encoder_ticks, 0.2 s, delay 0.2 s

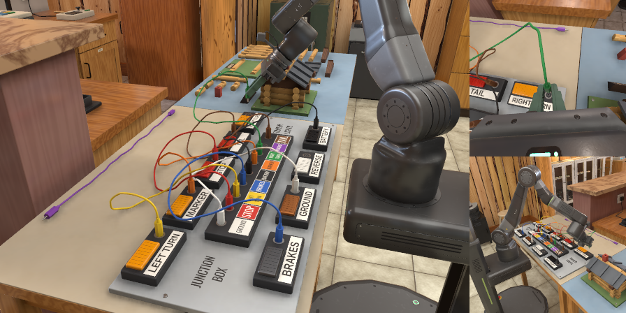R joints 46 41 85 53 45 -97, 503 -336 110, 63 17 -76, 26 -96 1, 13. Torso joints 369. Base. Camera 181 868 532, 26 -85 -46, -96 -30 0
2574,2518,3012,2651,2564,939,13,369,0,0,2048

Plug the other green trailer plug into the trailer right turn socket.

2582,2565,3017,2688,2542,878,0,369,0,0,2048
